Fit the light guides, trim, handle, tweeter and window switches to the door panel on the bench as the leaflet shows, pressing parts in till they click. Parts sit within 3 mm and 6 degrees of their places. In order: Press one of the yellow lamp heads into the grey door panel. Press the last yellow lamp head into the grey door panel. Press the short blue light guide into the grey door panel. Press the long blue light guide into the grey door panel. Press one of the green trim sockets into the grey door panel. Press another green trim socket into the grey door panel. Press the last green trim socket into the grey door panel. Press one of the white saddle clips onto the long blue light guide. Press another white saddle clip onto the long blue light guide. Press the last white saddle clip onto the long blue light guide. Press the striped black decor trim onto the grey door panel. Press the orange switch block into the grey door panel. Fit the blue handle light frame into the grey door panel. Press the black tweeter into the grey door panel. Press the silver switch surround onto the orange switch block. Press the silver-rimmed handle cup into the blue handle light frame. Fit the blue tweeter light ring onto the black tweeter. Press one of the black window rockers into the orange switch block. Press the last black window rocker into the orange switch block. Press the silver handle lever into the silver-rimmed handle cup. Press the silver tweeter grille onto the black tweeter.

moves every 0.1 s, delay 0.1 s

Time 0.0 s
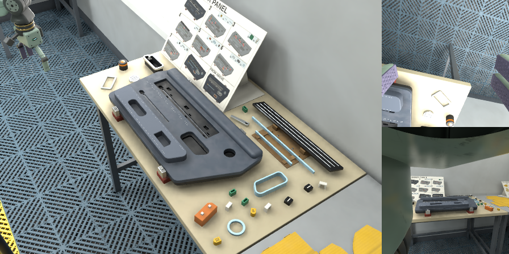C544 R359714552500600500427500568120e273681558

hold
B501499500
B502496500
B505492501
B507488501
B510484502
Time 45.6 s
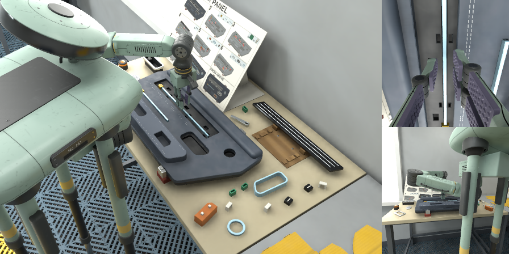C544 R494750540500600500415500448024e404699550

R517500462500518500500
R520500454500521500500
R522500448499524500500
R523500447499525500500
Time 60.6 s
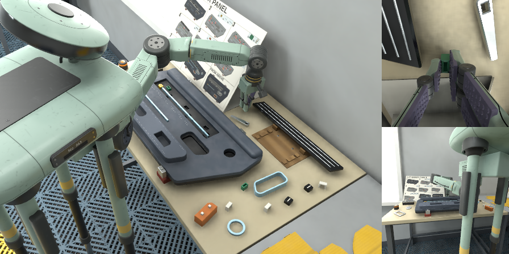C544 R557763551494599511413500452011e470701551

R503481495
R501479498
R500471500
R499461500
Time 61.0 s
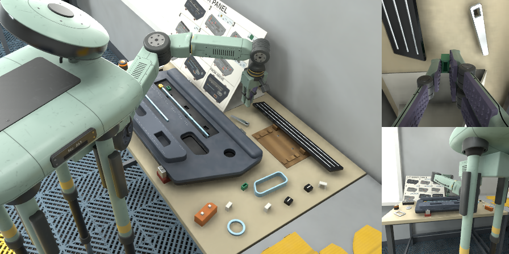C544 R557755550494599511413500452011e471697550

R493456499
R484461500500499501500
R473475499
R464486499
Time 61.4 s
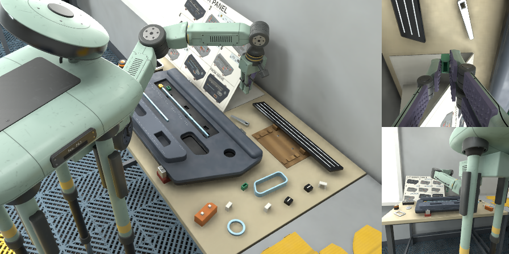C544 R553738550494599511413500451011e468689548

R456495499500498500500
R451499498
R447501497499498501500
R447501497
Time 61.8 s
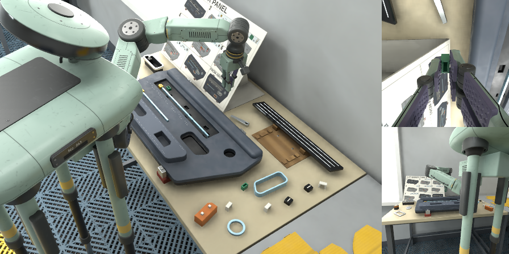C544 R534736549494599512414501450011e451685551

R448501498499498501500
R449501498
R450504498499498501500
R454509498
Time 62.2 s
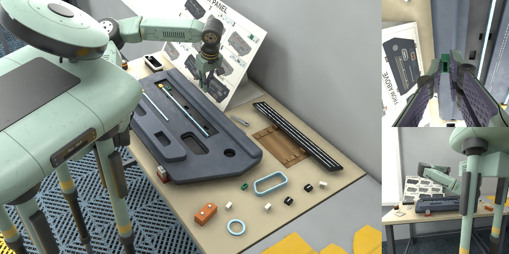C544 R512736547494599511415501448011e429685552

R463519498
R474528499499499500500
R485533500
R493532500
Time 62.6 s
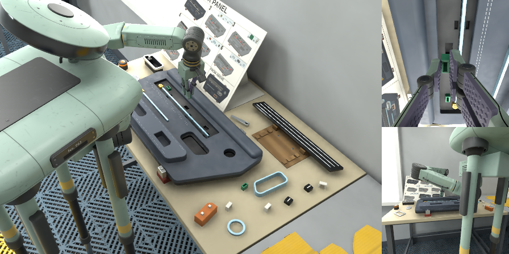C544 R498745547494599510416500446011e413689550

R498524499
R500515499
R500506500
R500502500
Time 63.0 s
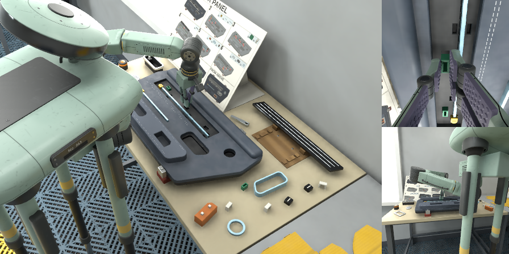C544 R497754547494599510416500446011e411694551

R500500500
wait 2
R499502500
R499505500
R499506500501500500500
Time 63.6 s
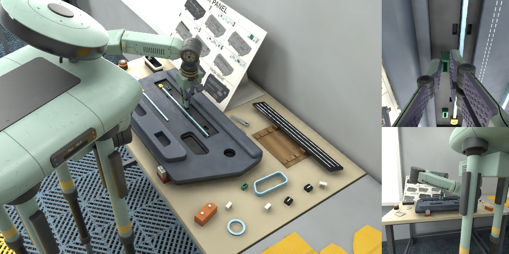C544 R497754547494599510416500446011e411694551

R500506500
R500504500
R500503500
hold
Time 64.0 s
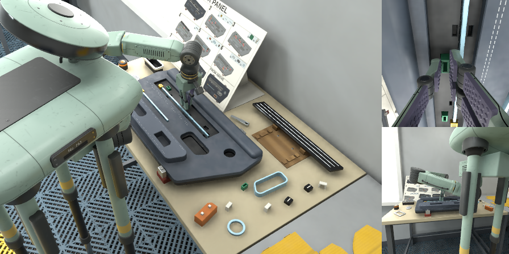C544 R497757547494599511416500446011e411695552

R500501500500500500510
R500500500500500500505
hold
hold
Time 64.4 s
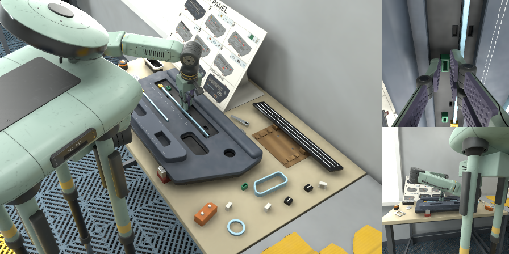C544 R496757547494599511416500446016e411695552

hold
R500497500
R500494500499500500500
R499495502494500497500
R499498503490500494500
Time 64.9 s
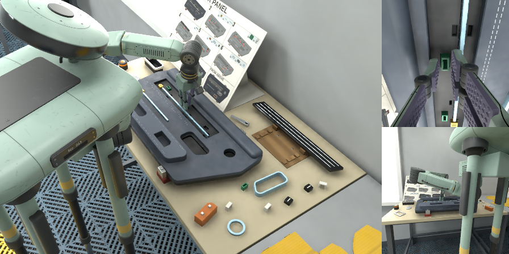C544 R497756546494599510416500446017e411695551

R499500502492500495500
hold
R500500500
R500500500500500500484
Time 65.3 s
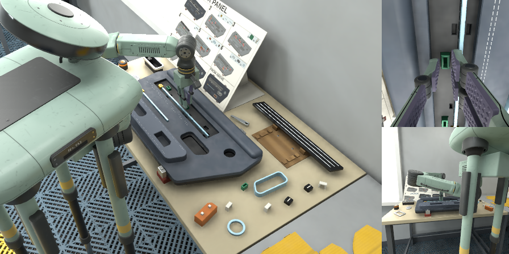C544 R496755547500600500416500446017e406700551

hold
hold
hold
hold
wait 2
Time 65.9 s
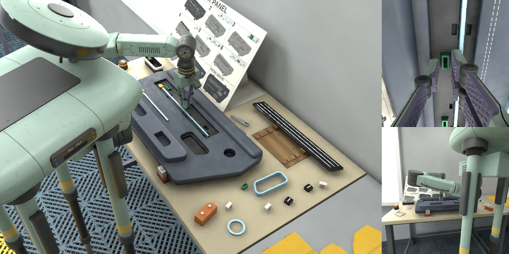C544 R496755547500600500416500446015e406700551

hold
R500501500
R500505500
R500510500
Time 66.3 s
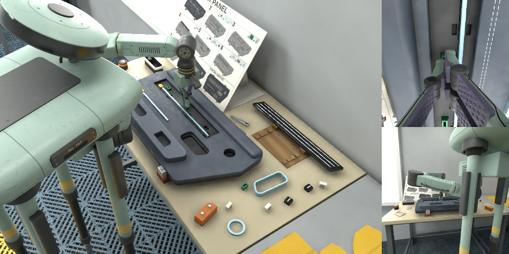C544 R496755547500600500416500446000e406700551

R500512500
R500512500
R500512500
hold
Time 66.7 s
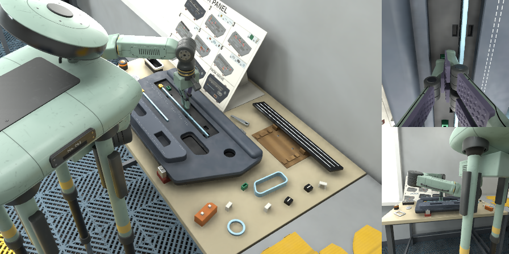C544 R496757547500600501416501446000e406701551

R500507500
R500502500
R500500500
hold
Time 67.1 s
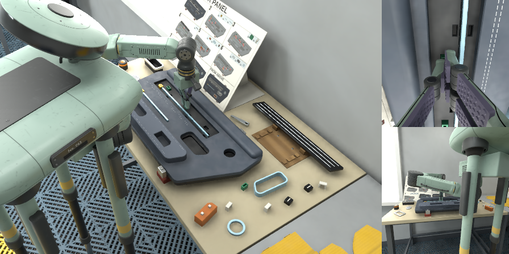C544 R496757547500600500416500446000e406701551

hold
R500493500
R500485500500500500518
R501481497500501500500
R504482492500503500500
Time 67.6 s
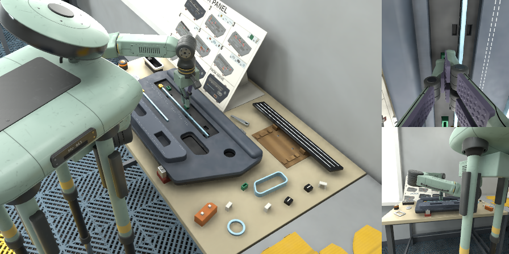C544 R496754547500600500416500446000e406699551

R509489483500508500500
R514497472500512500500
R521500459500517501500
R526500451500521501500
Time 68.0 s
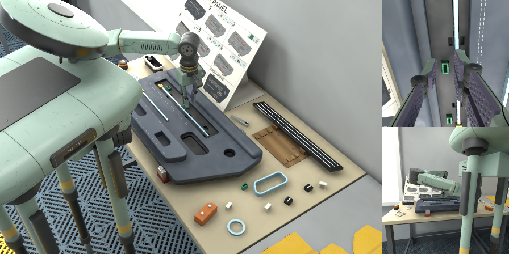C544 R500750540500600500411500455024e410697552

R529500445500524500500
R530501443499524500500
R529501443499524500500
R529501444499524500500
